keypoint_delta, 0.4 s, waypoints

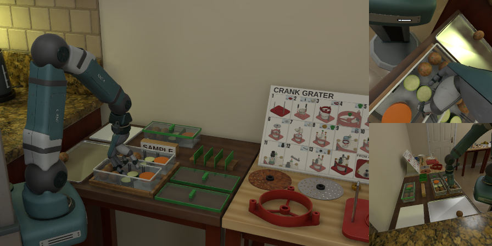R -191 754 1436, 56 80 -22, -74 60 29, 31, tips 15 15 125, 15 77 126, 6 44 72. Base. Camera 797, 0 38 93, 100 1 0

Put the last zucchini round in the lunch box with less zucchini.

R498494500503497499497503501t500499500i499506500m500500502 B500500500
